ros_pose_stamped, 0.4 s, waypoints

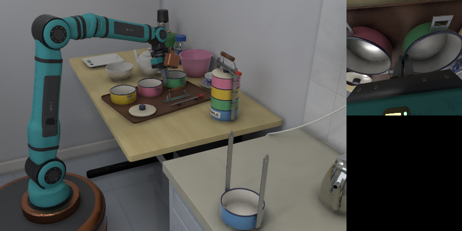R 656 294 39, 16 -25 -95, 84 54 -1, 4. Base. Camera 349 -1467 753, 17 87 -45, 98 -19 -1
pose: {position: {x: 0.6557, y: 0.2941, z: 0.0394}, orientation: {x: 0.473, y: 0.868, z: -0.075, w: 0.131}}
gripper: {position: 0.0044}
base: {forward: 0.0000, left: 0.0000, turn_left: 0.000}

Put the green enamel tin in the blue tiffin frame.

pose: {position: {x: 0.6468, y: 0.2205, z: 0.1121}, orientation: {x: 0.477, y: 0.865, z: -0.074, w: 0.134}}
gripper: {position: 0.0000}
